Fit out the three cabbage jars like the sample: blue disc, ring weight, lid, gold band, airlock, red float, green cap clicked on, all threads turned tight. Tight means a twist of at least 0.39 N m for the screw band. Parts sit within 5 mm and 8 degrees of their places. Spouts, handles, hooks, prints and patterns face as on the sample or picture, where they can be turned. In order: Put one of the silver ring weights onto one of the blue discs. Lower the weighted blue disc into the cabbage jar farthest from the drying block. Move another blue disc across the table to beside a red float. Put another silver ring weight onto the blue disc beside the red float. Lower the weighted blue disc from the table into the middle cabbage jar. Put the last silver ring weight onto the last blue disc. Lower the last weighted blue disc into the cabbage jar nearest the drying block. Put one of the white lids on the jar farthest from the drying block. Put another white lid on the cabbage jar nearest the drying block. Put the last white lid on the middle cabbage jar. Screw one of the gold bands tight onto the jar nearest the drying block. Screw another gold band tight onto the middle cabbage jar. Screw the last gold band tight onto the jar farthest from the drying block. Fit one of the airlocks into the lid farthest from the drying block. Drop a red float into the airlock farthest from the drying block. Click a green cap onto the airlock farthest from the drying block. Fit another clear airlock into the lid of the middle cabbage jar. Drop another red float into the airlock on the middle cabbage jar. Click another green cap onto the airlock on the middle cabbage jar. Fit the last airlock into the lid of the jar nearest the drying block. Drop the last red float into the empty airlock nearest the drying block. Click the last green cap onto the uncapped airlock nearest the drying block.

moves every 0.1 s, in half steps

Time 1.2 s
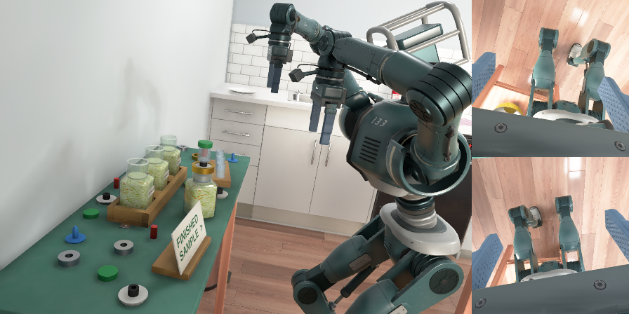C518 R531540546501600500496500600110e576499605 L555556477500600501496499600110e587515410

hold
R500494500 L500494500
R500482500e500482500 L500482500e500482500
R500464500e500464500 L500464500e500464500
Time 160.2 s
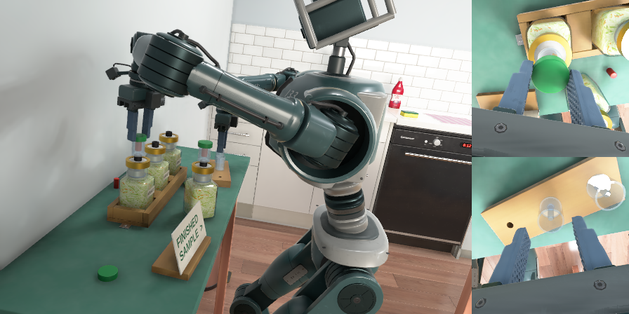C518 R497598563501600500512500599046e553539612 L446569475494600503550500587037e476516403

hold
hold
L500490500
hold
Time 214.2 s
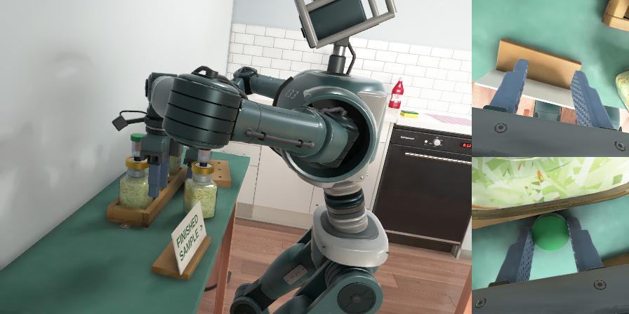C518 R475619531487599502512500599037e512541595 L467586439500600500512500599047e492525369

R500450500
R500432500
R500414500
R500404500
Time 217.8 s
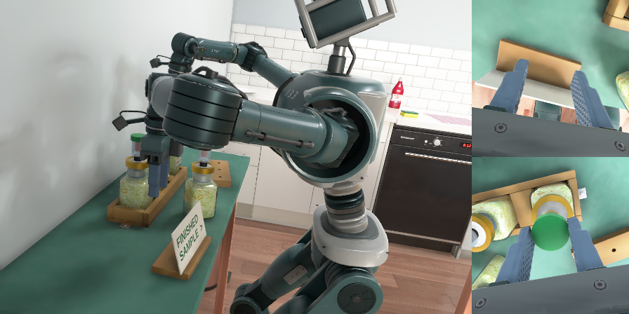C518 R455569537486599502512500599037e513520592 L467586439500600500512500599047e492525369

hold
R498500500500500500500
hold
hold
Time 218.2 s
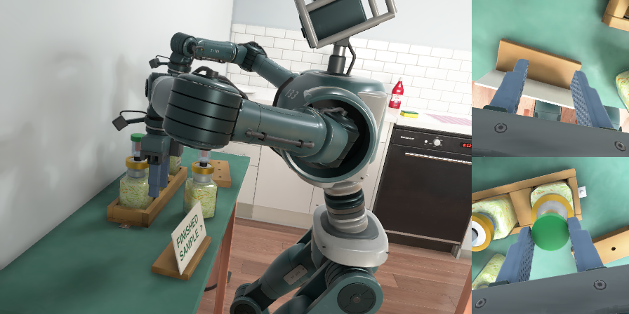C518 R455568537487599502512500599037e513520592 L467586439500600500512500599047e492525369

R500506500
R502514500500500500500
R502524500500500498500
R502532500e498506500
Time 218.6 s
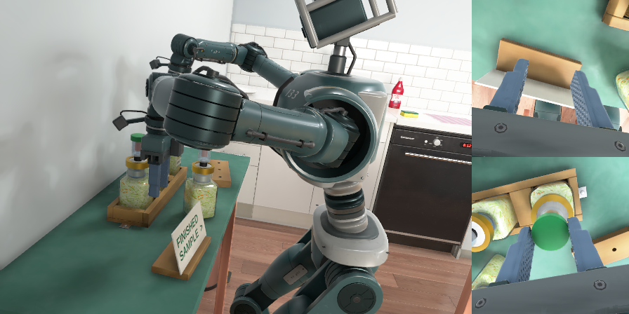C518 R455569537486599502512500599037e513521592 L467586439500600500512500599047e492525369

R502540500500500496500
R502546500
R500546500498500494500
hold
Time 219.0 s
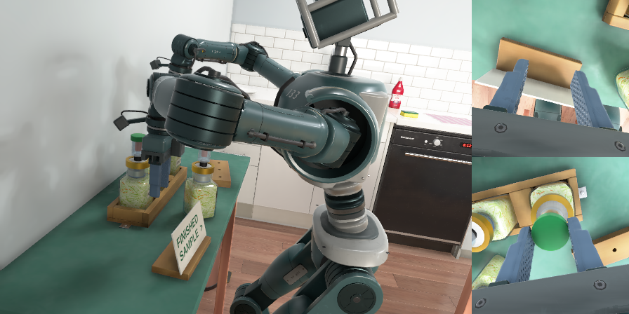C518 R455570537486599502512500599037e513520592 L467586439500600500512500599047e492525369

hold
R500540500
R500532500
R500518500498500496500
R500504500500500498500
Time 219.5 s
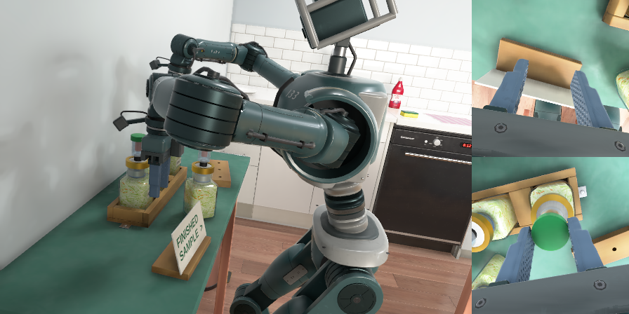C518 R455570537487599502512500599037e513520592 L467586439500600500512500599047e492525369

R500496500500500500500
R500492500
R500490500
hold
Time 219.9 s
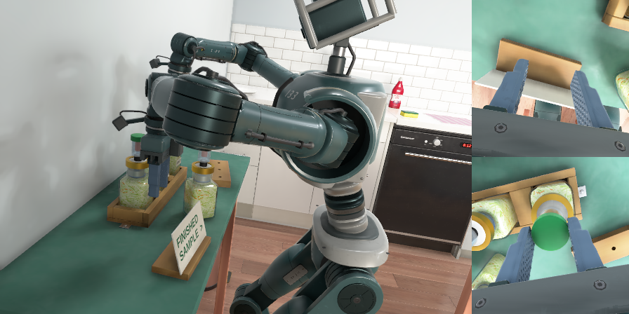C518 R455568537487599502512500599037e513520592 L467586439500600500512500599047e492525369

hold
hold
R500506500
R500510500
R500512500
